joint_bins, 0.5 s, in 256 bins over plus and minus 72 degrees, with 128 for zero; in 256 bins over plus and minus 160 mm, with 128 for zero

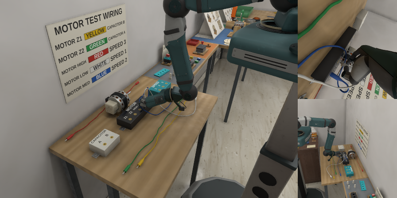R joints -28 92 106 -89 -78, 494 192 910, 90 -19 -38, 19 98 -5, 0, tips 17 35 106, 18 56 109, 7 45 62. Torso joints 925. Camera -113 794 1492, 57 -60 -56, -72 -69 0

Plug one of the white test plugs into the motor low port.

128 128 128 128 128 0 127 124 130 127 133 131 128 128 128 128
